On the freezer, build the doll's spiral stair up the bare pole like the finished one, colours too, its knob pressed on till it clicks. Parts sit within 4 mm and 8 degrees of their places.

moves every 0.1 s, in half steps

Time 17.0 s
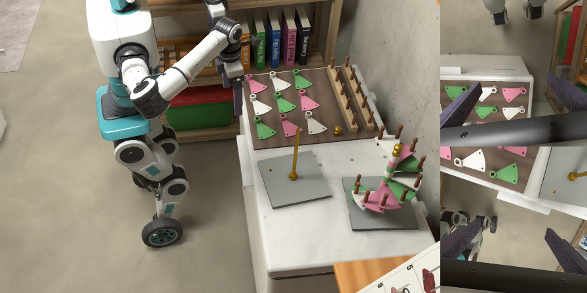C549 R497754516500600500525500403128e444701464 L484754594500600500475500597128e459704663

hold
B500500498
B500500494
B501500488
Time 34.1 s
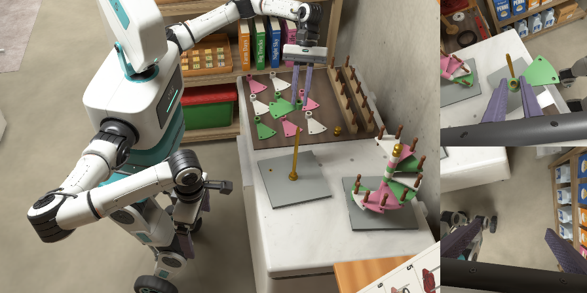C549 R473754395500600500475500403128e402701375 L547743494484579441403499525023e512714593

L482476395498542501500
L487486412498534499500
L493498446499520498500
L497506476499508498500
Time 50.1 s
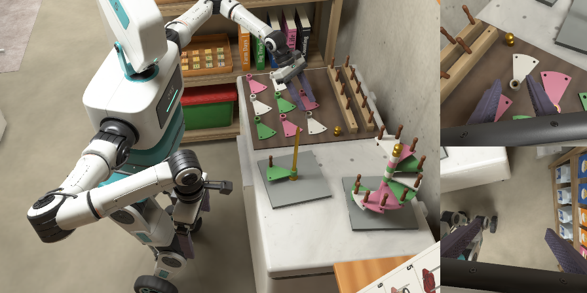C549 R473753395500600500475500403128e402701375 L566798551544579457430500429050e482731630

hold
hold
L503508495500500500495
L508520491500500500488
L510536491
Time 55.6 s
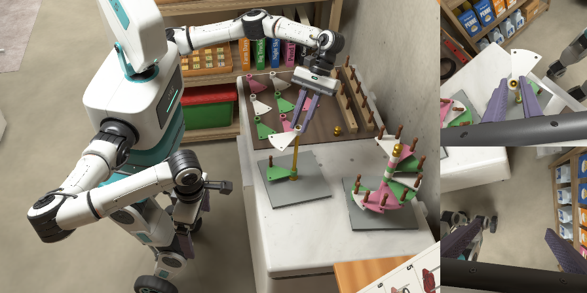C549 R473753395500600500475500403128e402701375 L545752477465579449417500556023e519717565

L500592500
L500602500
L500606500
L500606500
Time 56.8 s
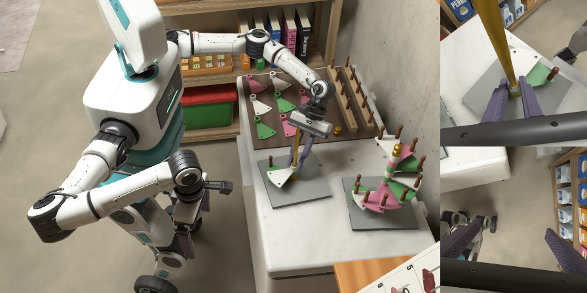C549 R473754395500600500475500403128e402701375 L545795477466579449417500556023e520738569

hold
L500498500500500500513
hold
L500500500
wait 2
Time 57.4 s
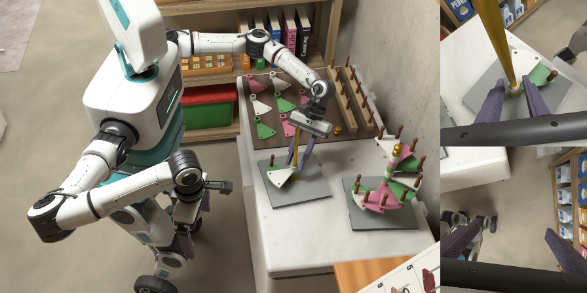C549 R473754395500600500475500403128e402701375 L545795477466579449417500556036e520738569

hold
L501492504
L507478510
L514460519
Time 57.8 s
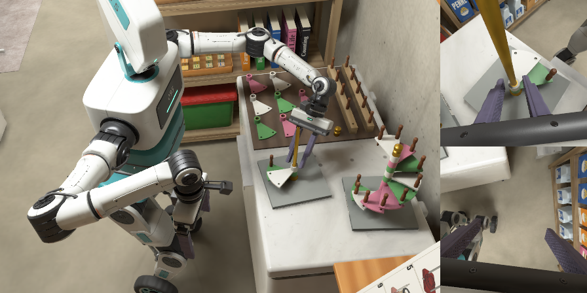C549 R473754395500600500475500403128e402701375 L546792478465579449417500556036e520737569

L517448524
L519454530500498500500e499472517
L521474536500494500500
L529490552500484500500
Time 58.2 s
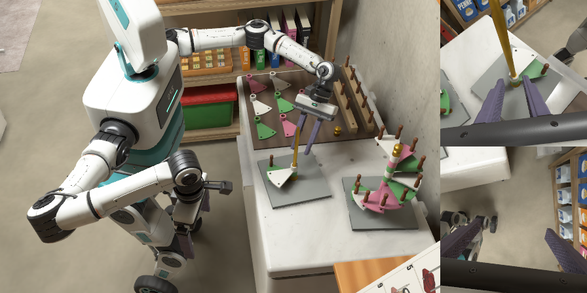C549 R473754395500600500475500403128e402701375 L550784486468579448415500553036e520732573

L544500575500474500500
L553500591500468500500
L553500597501464502500
L553498597500462500500
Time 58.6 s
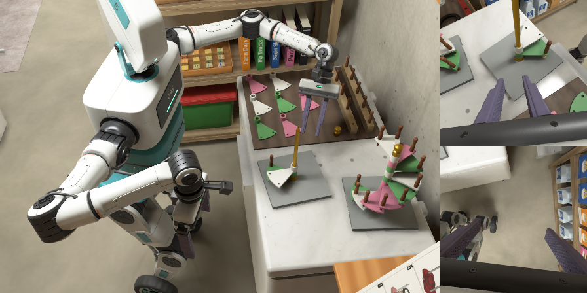C549 R473754395500600500475500403128e402701375 L562784505481579442405500530036e516732589

L553496597500462500500
L552492595500462500500e472490562
L554490595500462500500e468490555
L552490595500462500500e470492548
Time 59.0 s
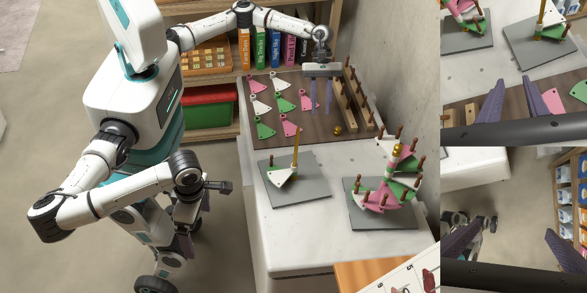C549 R473754395500600500475500403128e402701375 L573782526499579438400500501036e509730603

L552490595500462500500e474492541
L552488593500462500500
L552490595502462499500
L553496597502462499500
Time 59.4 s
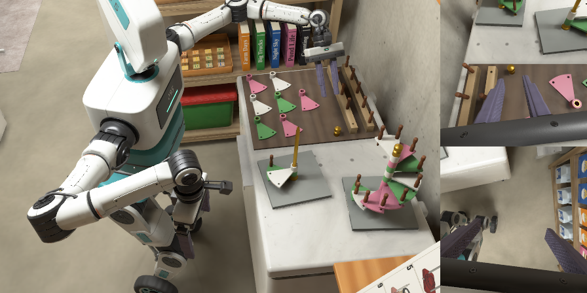C549 R473753395500600500475500403128e402701375 L585780547517579441404500473036e503729612

L553500599500462500500
L553510599500464500500
L553520597500466500500
L545524578502472499500
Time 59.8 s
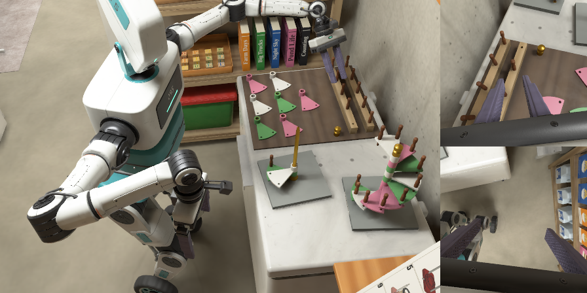C549 R473754395500600500475500403128e402701375 L596783569531579447414499448036e501730615

L532522553502482499500
L518516528
L507506510499498498500
hold
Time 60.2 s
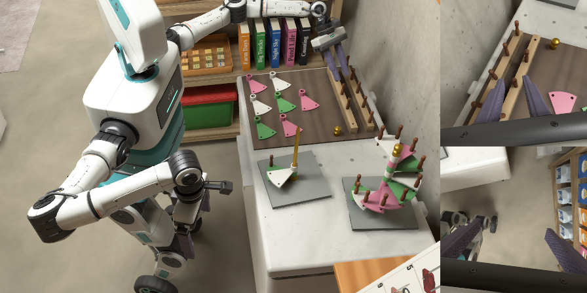C549 R473754395500600500475500403128e402701375 L600785574535579449417500444036e502732614

hold
hold
L504514493500500500496
L508528485500500500490
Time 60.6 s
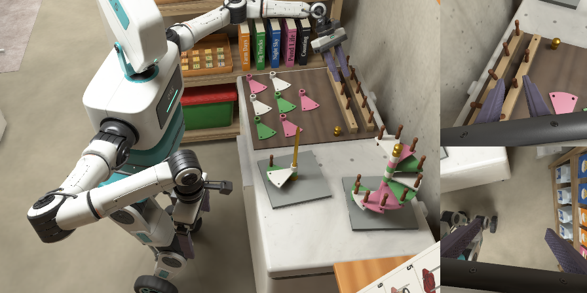C549 R473753395500600500475500403128e402701375 L600787573535579449417500444032e502732614

L509542481
L510546485
L505546490
L503536497
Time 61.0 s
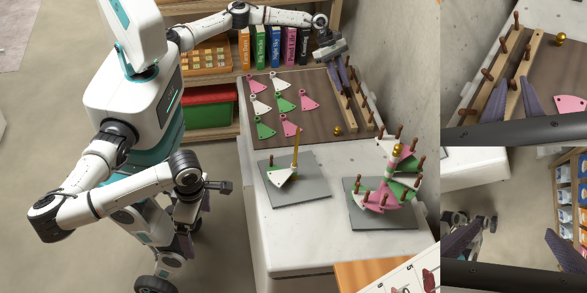C549 R473754395500600500475500403128e402701375 L602797570535579449417500444026e504736611

L500520500
L500508500500500500497
hold
hold
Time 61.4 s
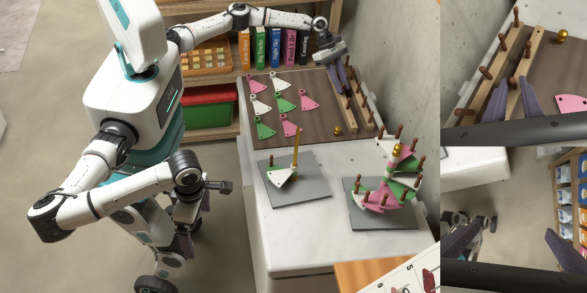C549 R473754395500600500475500403128e402701375 L602799570535579449417500444023e504737610

L500498500500500500483
hold
L500500500
L500498500
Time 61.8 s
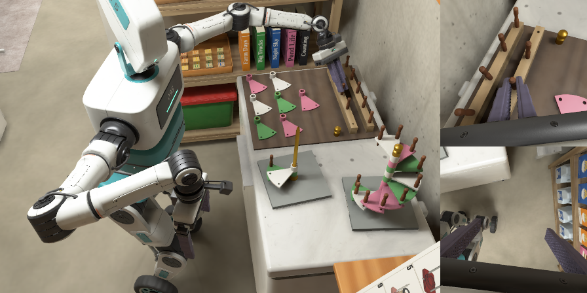C549 R473754395500600500475500403128e402701375 L602798570535579449417500444011e504737610

L500484500
L500466500
L500452500e497470505
L497446497e495468506
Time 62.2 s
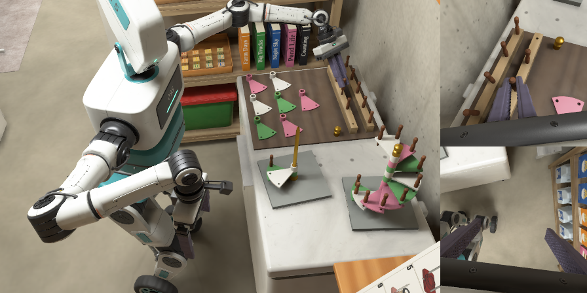C549 R473754395500600500475500403128e402701376 L602791570535579449418500443011e504734611

L490458488e493480510
L478476475e485490519
L460486453500502500500
L443486431500504500500
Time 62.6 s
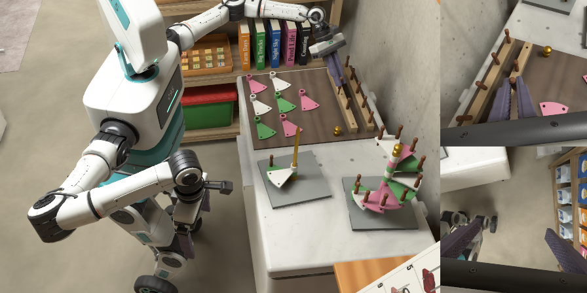C549 R473754395500600500475500403128e402701376 L595785562535579449417500444011e500730615

L433484419500506500500
L430482416501508502500
L430480414499510502500
L431478414498512501500
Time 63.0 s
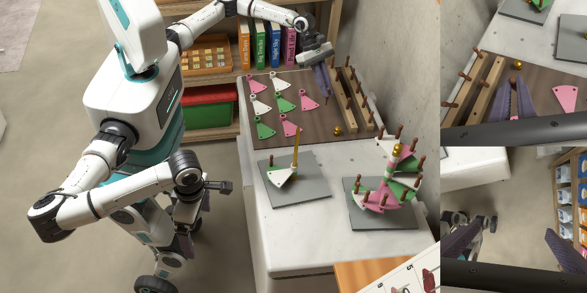C549 R473754395500600500475500403128e402701376 L580781544532579447414500449011e496728620

L433476413498514501500
L433474413501516502500
L435474412501518502500e515484485
L435474412498518501500e517478480
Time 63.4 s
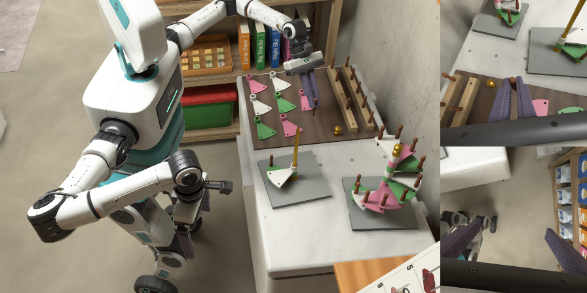C549 R473753395500600500475500403128e402701375 L566775525525579444409500459011e497726618

L436474414498520501500e522482475
L435474412500522500500
L435478411500524500500
L435484411500526500500
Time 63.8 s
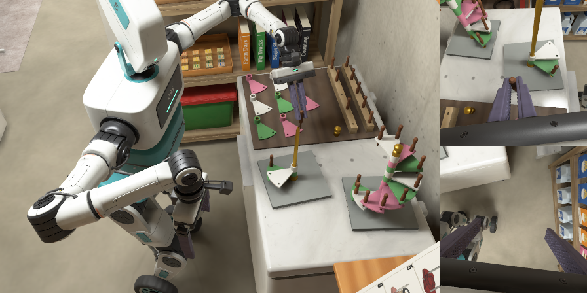C549 R473753395500600500475500403128e402701375 L551770506515579441403500475011e502723612

L435490411500526500500
L433498411500526500500
L433508411500526500500e533490443
L434518415500524500500
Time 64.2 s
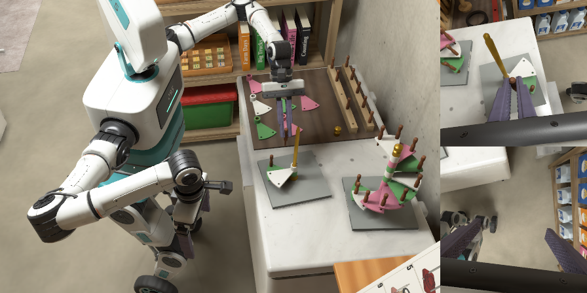C549 R473754395500600500475500403128e402701375 L537771486504580440400501495011e510721600

L436528421499520498500
L440536428498516499500
L456536450500512500500
L475532472500506500500
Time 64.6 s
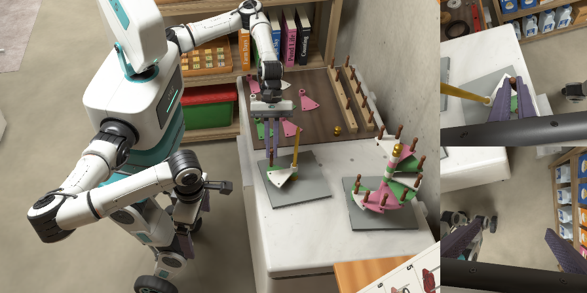C549 R473754395500600500475500403128e402701376 L525778473498580440400501506011e515722589

L490530488
L498530499
L501520502
hold
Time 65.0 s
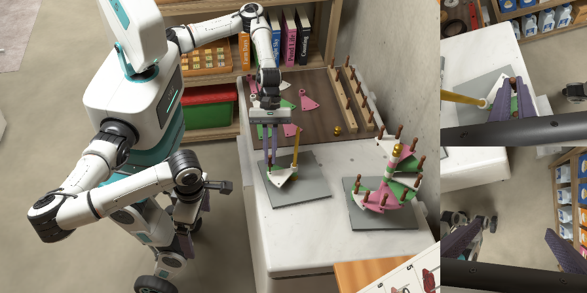C549 R473754395500600500475500403128e402701375 L525783472498579439400501506011e516725588

hold
L500500500
L500500500502500499506
L502504499
L504508501
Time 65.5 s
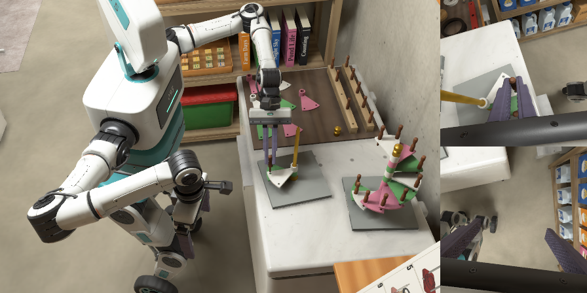C549 R473754395500600500475500403128e402701375 L525784472498580440400502506011e516725587

L502512501
L502512501
L500512500
L500512500
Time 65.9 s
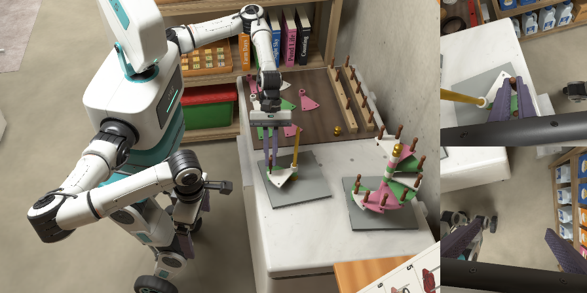C549 R473754395500600500475500403128e402701375 L525786473498580440400502506012e516726587

L500512500
L500510500
L500510500
L499512498
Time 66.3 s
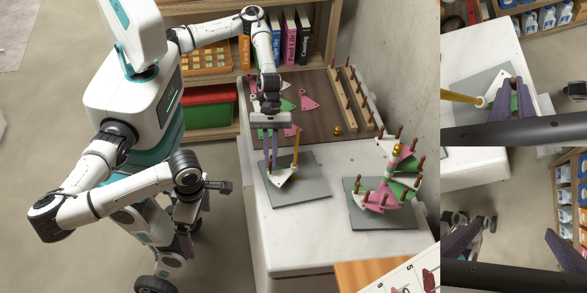C549 R473754395500600500475500403128e402701375 L525789473498580440400502506012e516727587

L499512498
L500512500e500496500
L500512500e500496500
L500510500e500502500
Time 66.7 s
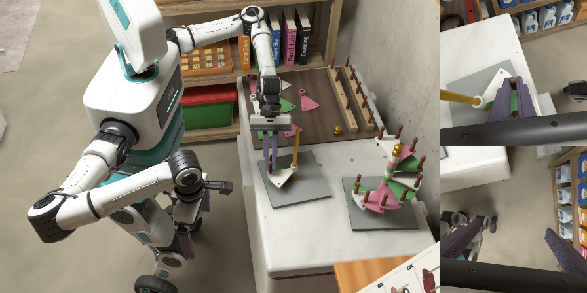C549 R473754395500600500475500403128e402701376 L525791472498580440400502506012e516727587

L500510500
L502510499
L502508499
hold
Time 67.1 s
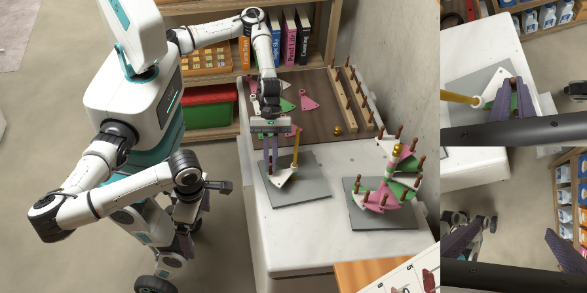C549 R473753395500600500475500403128e402701376 L525793472498580440400502506012e516728587

L501502502
hold
L501502502500500500513
L500502500
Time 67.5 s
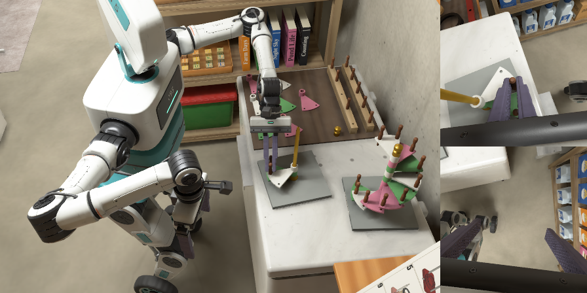C549 R473753395500600500475500403128e402701376 L525793473498580439400502506012e516728587

hold
hold
hold
hold
hold
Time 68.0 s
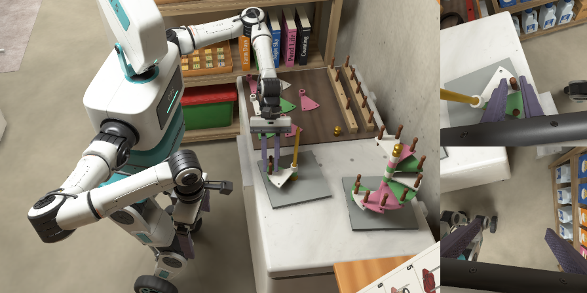C549 R473754395500600500475500403128e402701376 L525793473498580440400502506025e516728587

hold
L501484504
L500466508500500500503
L499448513
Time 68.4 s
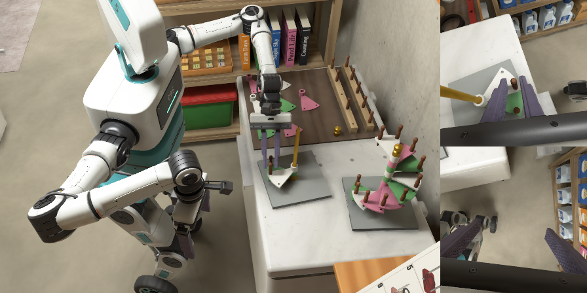C549 R473754395500600500475500403128e402701376 L525788474498580440400502506025e516727588

L501442516500500500504
L501458525
L500482535
L503500562500496500500
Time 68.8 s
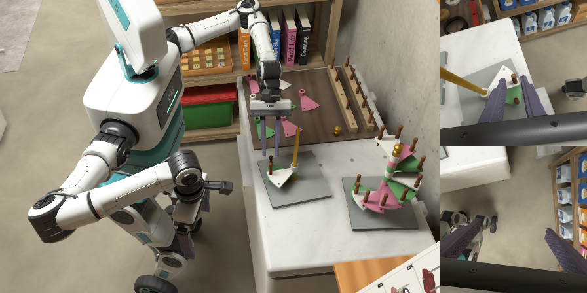C549 R473754395500600500475500403128e402701376 L526781480498580440400502506029e514724594

L508512587500494500504
L516518599500490500500e450514587
L523520602500488500503e444510581
L529520602500486500500e439508576
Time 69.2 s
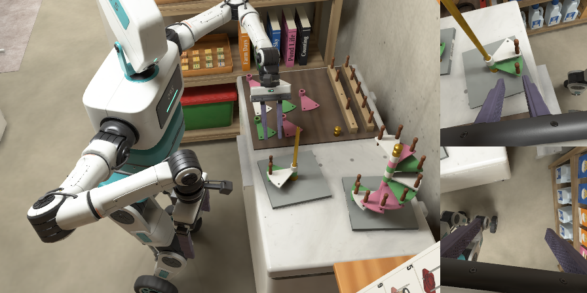C549 R473754395500600500475500403128e402701375 L530785502504579439400502497036e503726611

L533520601501482502500
L539516599500480500500
L541518600500480500504
L545516599500478500500
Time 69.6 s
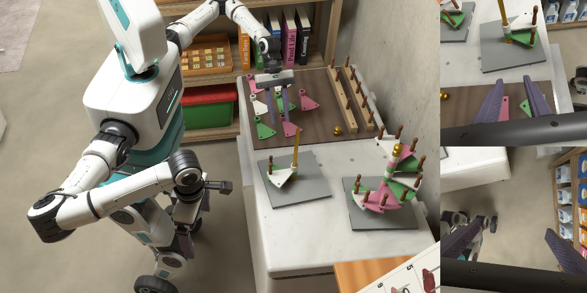C549 R473753395500600500475500403128e402701376 L539789524513579440402502482040e489730625

L547516599502476499503
L547516599502476499500
L549514598500474500500
L549514598501474502500
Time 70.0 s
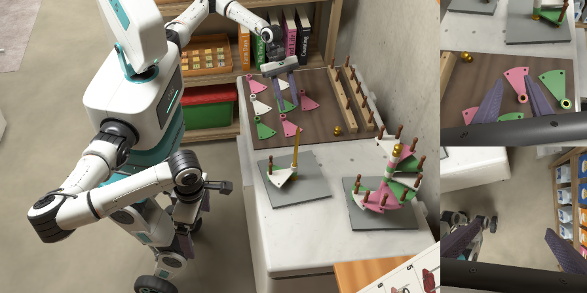C549 R473754395500600500475500403128e402701376 L549792546524579443407502464043e478731632

L549514598501474502505
L547514599500474500500
L546516601500472500500
L539516599498472501500
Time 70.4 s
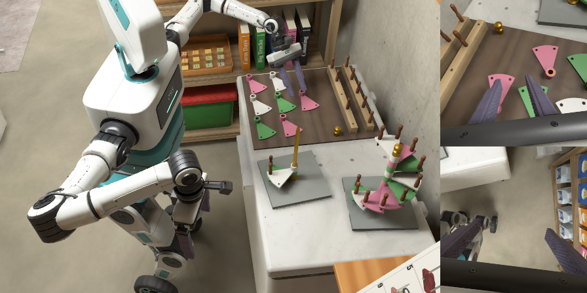C549 R473754395500600500475500403128e402701376 L559795568534579449416501446048e471732636

L533516593500476500503
L523512572500482500500
L511508547501490502500
L505504524
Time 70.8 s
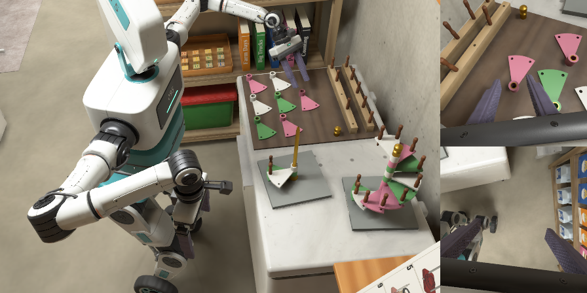C549 R473753395500600500475500403128e402701376 L564797582539579452423500437051e467732637

L502500506500498500500
hold
hold
L503512495500500500494
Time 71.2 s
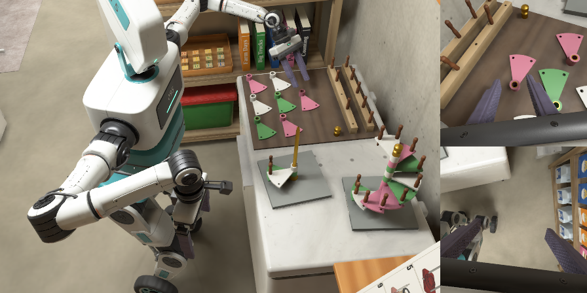C549 R473754395500600500475500403128e402701376 L564797582539579452423500436051e467732637

L506524492500500500487
L507536490
L506542492500500500486
L505538496
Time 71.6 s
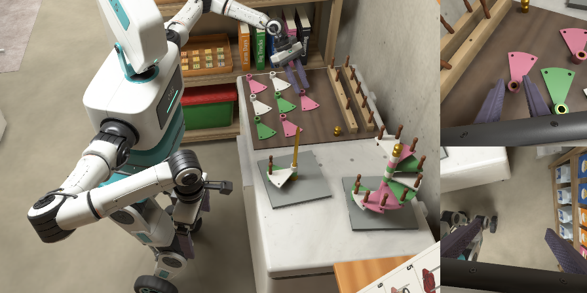C549 R473754395500600500475500403128e402701376 L565805580539579452423500436037e470733636

L502530499
L500516500
hold
L500500500
L500500500502500499478
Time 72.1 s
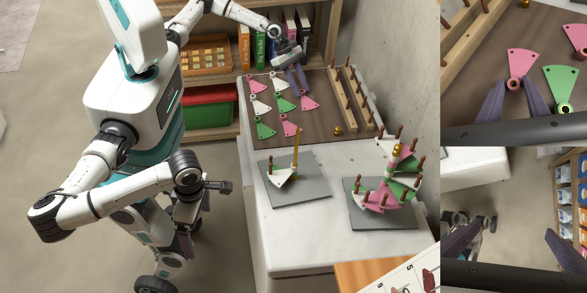C549 R473754395500600500475500403128e402701376 L565808580539579452423500436037e471733635

hold
L500500500500500500500
hold
hold
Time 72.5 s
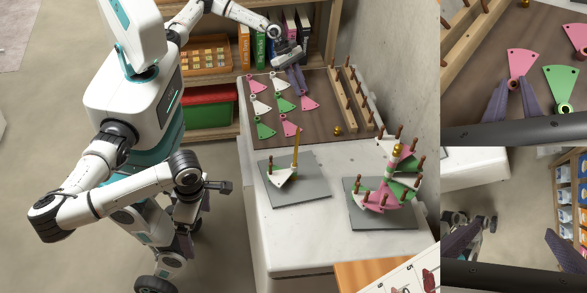C549 R473754395500600500475500403128e402701376 L565808580539579453423500436023e471733635

hold
L500498500
L500484500
L499470498
L498464494
